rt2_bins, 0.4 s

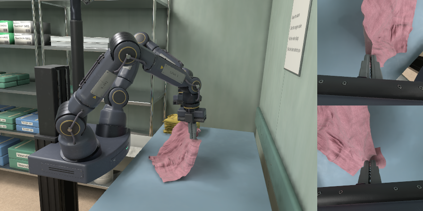R 491 26 1021, 10 9 -99, 99 -14 8, 2. L 420 231 1029, 8 -25 -96, -80 -60 9, 2. Base. Camera 615 -1033 1409, -25 94 -24, 96 26 3

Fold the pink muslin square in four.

0 103 119 172 132 117 136 251 122 130 167 148 110 89 243 128 128 128
